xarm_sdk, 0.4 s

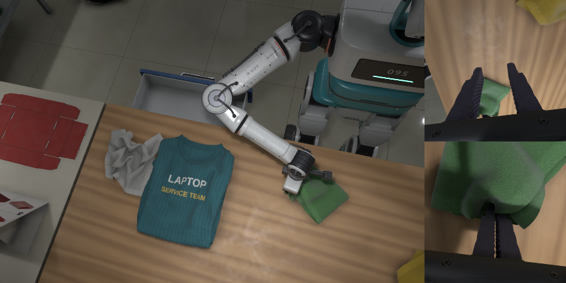R 383 -182 819, 0 1 -100, 98 -19 0, 4. L 395 189 1033, 22 -26 -94, 98 10 20, 39. Base. Camera 692 -266 2072, -30 -17 -94, -23 97 -10
right.set_servo_cartesian([383.0, -182.4, 819.0, -179.9, -0.6, 78.8])
right.set_gripper_position(24)
left.set_servo_cartesian([395.4, 189.0, 1033.1, 168.1, 16.0, 92.4])
left.set_gripper_position(261)
base.move(0.0, 0.0, 0.0)

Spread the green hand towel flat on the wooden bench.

right.set_servo_cartesian([387.9, -184.7, 844.1, -180.2, 0.7, 77.5])
right.set_gripper_position(34)
left.set_servo_cartesian([396.1, 188.6, 1032.8, 168.2, 16.0, 92.4])
base.move(0.0, -0.1, 0.0)
